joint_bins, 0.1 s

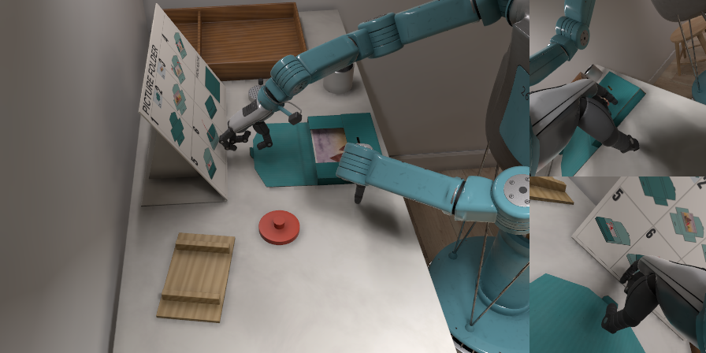R joints 70 27 -52 62 32 -67 42, 703 -269 22, 0 0 -100, 97 -23 0, 30, tips 16 15 107, 16 77 107, 6 43 74. L joints 80 2 -78 53 111 -71 -77, 497 -84 29, -7 -14 -99, 45 88 -16, 54, tips 15 0 125, 15 -94 125, 6 -44 74. Torso joints 238. Base. Camera 955 696 931, -21 -68 -71, -95 31 -2

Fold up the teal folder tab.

128 128 128 128 128 128 128 81 128 128 128 128 128 128 128 128 128 128 128 128 128 128 128 128 136 128 128 128 128 128 128 128 128 128 128 128 128 128
